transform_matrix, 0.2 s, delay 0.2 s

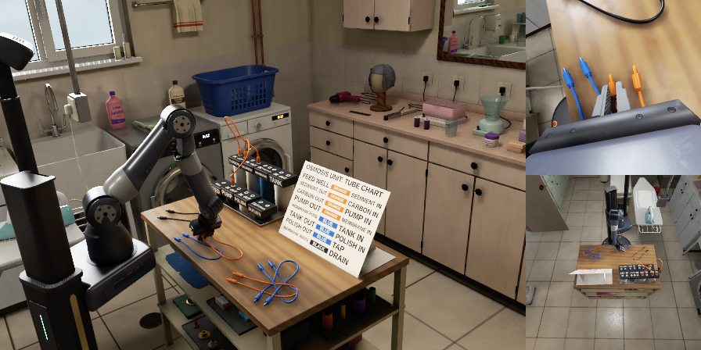R 423 -82 16, 29 53 -80, 88 -48 0, 13. Base. Camera -859 -1200 935, 78 50 -37, 51 -86 -6
matrix: 0.378 0.879 0.289 0.423 0.705 -0.476 0.526 -0.082 0.600 0.005 -0.800 0.016; gripper: 0.013
base: 0.000 0.000 0.000

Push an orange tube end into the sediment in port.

matrix: 0.320 0.905 0.281 0.423 0.767 -0.422 0.484 -0.086 0.556 0.061 -0.829 0.039; gripper: 0.000
